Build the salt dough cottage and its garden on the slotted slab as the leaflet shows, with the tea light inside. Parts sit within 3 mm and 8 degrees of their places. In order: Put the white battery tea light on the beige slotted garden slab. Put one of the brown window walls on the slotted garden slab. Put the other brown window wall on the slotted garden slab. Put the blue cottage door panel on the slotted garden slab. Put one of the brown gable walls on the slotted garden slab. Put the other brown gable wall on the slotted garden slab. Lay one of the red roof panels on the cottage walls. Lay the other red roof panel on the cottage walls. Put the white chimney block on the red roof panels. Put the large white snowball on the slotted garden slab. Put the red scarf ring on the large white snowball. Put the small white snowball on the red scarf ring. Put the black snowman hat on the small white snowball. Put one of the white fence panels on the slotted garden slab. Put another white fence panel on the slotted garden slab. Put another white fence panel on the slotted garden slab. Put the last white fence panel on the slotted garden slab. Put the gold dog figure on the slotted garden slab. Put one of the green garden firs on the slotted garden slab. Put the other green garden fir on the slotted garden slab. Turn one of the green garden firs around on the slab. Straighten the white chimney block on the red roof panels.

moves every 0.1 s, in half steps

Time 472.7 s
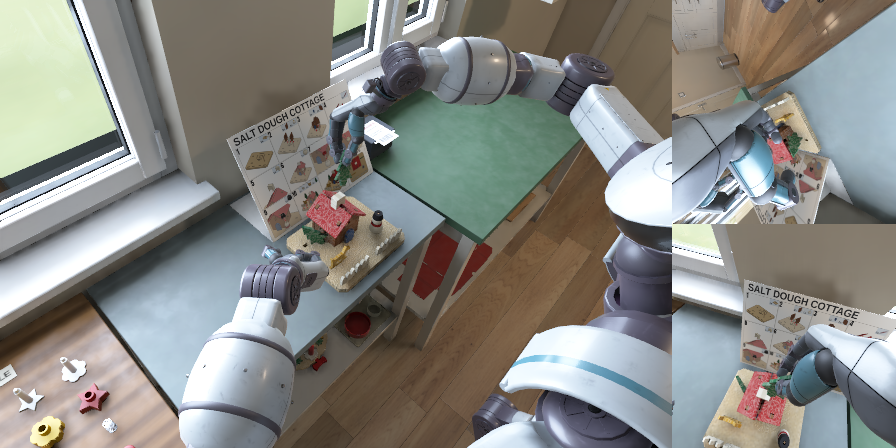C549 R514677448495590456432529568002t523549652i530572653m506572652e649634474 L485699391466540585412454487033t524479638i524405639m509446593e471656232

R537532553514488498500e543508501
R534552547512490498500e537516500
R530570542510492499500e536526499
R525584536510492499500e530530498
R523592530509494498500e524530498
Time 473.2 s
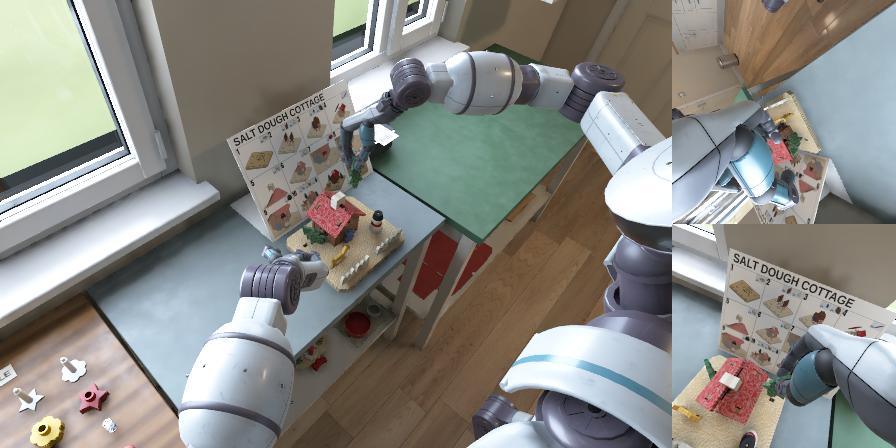C549 R522692461500594466427523564002t523549652i530572653m506572652e658639474 L485698391466540585412454487033t524479638i524405639m509446593e471656232

R521590524507494499500
R512580511506496500500
R502568496
R496548485503498500500m500491496
R494530487
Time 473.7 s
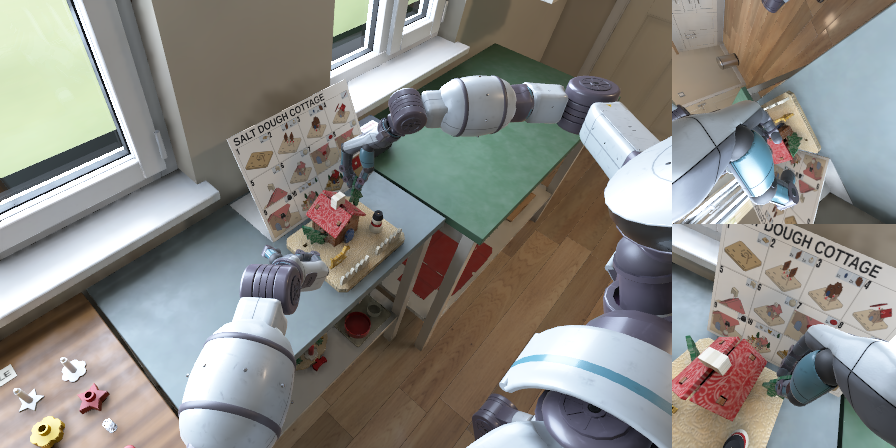C549 R525712462501595470424521562002t523549652i530572653m506571652e660646473 L485699391466540585412454487033t524479638i524405639m509446593e471656232

R496512493
hold
hold
hold
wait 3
R502506499501498504500
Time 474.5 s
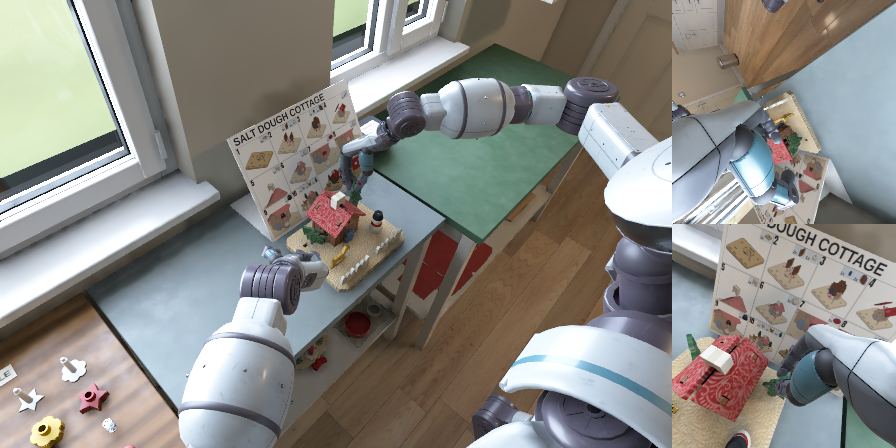C549 R524713462501595470424521562002t523549652i530572653m505571652e660647473 L485699391466540585412454487033t524479638i524405639m509446593e471656232

R503512497502496506500
R505516496502496506500
R503514497503496503500e507500499
R500510500
R498506501
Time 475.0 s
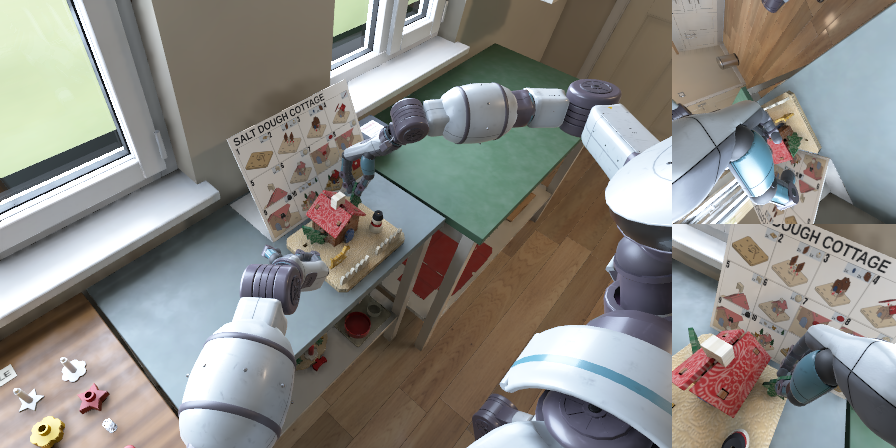C549 R525716461499596472422517560002t523549652i530572653m505571652e662648473 L485698391466540585412454487033t524479638i524405639m509446593e471656232

hold
hold
hold
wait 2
R500502497501502502500
R500500497503502503500t503519493m501492495
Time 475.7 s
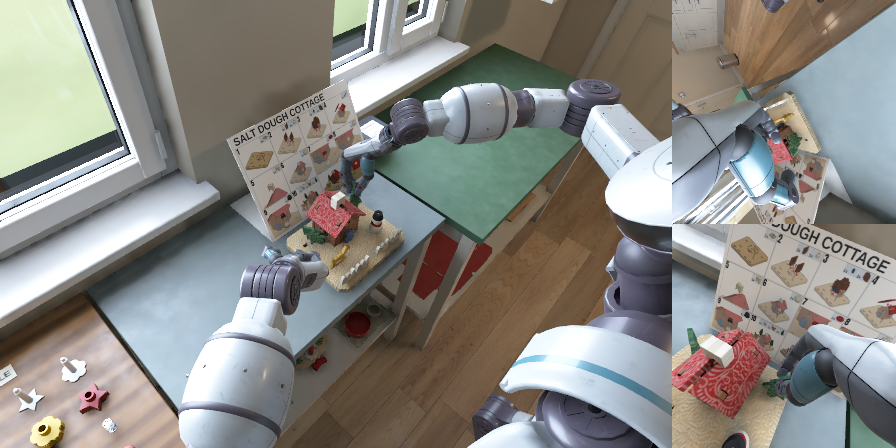C549 R525716461498596472422516561002t523549652i530572653m505570652e662648473 L485699391466540585412454487033t524479638i524405639m509446593e471656232

R500500500
hold
R495500504
R495500504
R495502504
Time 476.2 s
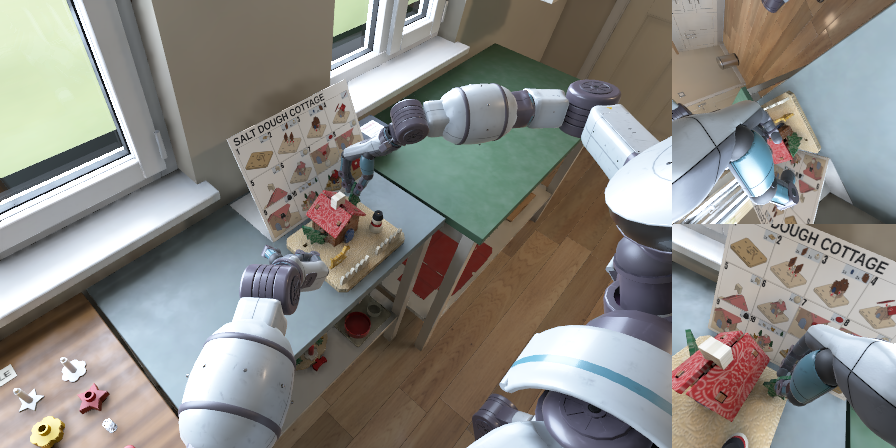C549 R524716462497596473422515561002t524549652i530572653m506570651e662648473 L485699391466540585412454487033t524479638i524405639m509446593e471656232

R497502505
R500502506
R501502504
R504502502503500503500
R506502498507500505500
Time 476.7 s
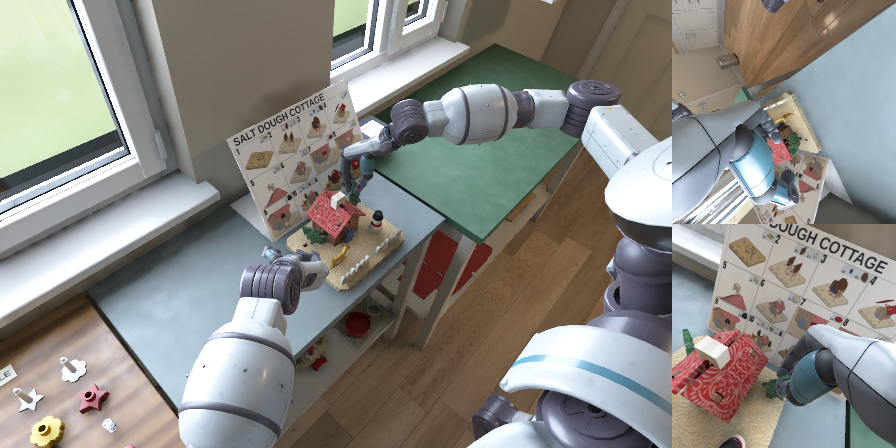C549 R524716463496596474422514561002t524549652i530572653m506570651e662649473 L485699391466540585412454487033t524479638i524405639m509446593e471656232

R505504491513500502500
R501504486517498499500
R496504483520498496500
R496504483521498498500
R499506477524498498500
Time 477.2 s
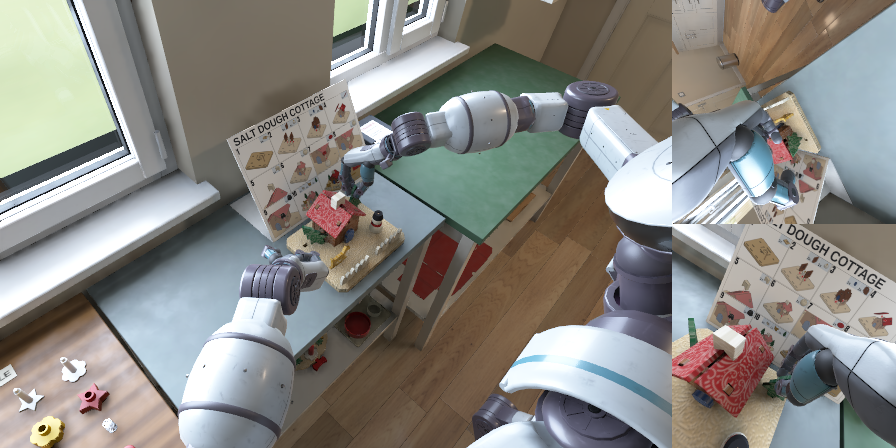C549 R524717460497599490421504561002t524549652i530572653m506570651e661649473 L485699391466540585412454487033t524479638i524405639m509446593e471656232

R503508476526498499500e488498502
R501506483517500501500t501519493e490500501
hold
hold
hold
Lt500500501i500498502m500500501
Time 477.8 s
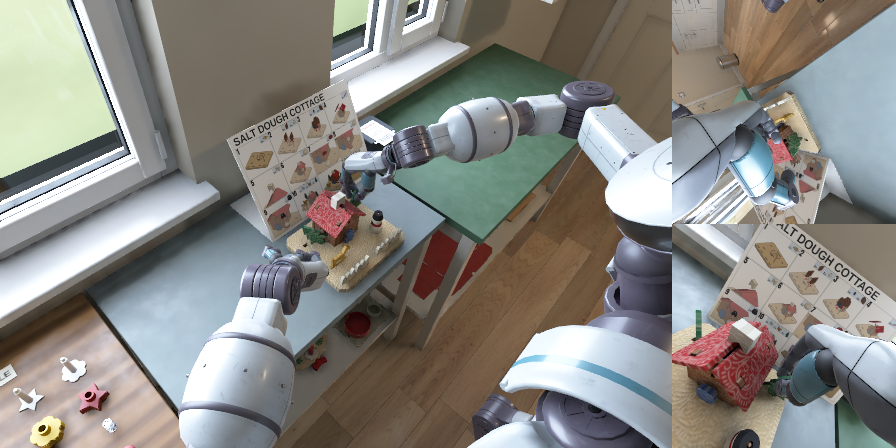C549 R525717457497600500421498561002t524549652i530572653m506569651e659649473 L485699391466540585412454487033t524479638i524405639m509446593e471656232

Lt500506507i500491509m499498514
Lt500518514i502478515m498486539
Lt500528513i504471511m497452556
Lt497528507i506477505m498429546
Lt501518501m499438522
